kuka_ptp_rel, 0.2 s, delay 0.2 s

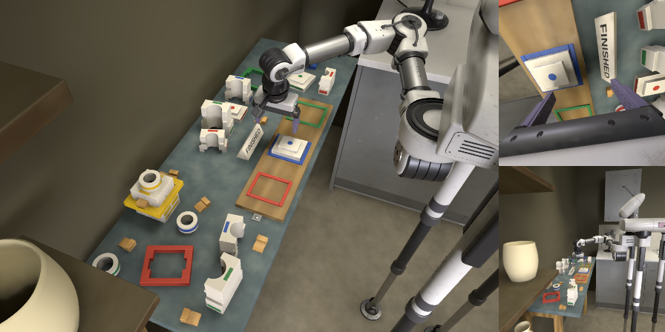R joints 77 104 -85 124 -82 94 -43, 622 -127 82, 0 -17 -99, 100 1 0, 103. Torso joints 666. Base. Camera 356 678 830, 27 -61 -74, -92 -40 0

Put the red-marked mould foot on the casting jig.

PTP_REL {A1 -4.33, A2 -1.37, A3 -0.73, A4 -11.80, A5 0.41, A6 0.02, A7 -8.27}
